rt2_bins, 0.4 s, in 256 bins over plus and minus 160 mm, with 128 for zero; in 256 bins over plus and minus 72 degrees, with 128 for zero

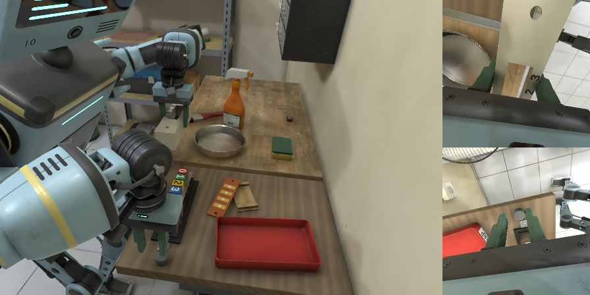R 468 -262 98, -1 0 -100, -100 -9 1, 31. L 353 171 125, 0 -1 -100, -100 -9 0, 58. Base. Camera 655 -587 563, -16 82 -55, 97 22 4

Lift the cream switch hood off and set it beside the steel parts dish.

0 128 128 128 128 128 128 183 126 132 73 128 128 128 141 128 128 128
